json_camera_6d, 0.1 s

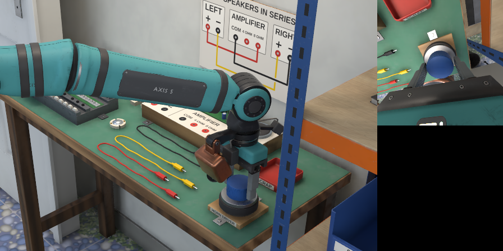R 115 135 1379, -2 87 50, 60 41 -69, 66. Camera 875, 2 -87 -50
{"arm": {"position": [0.115, 0.135, 1.379], "rotation": [0.797, -0.290, 0.530, 0.604, 0.406, -0.685], "gripper": 0.066}}

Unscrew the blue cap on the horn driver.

{"arm": {"position": [0.115, 0.135, 1.380], "rotation": [0.836, -0.261, 0.483, 0.549, 0.426, -0.719], "gripper": 0.026}}
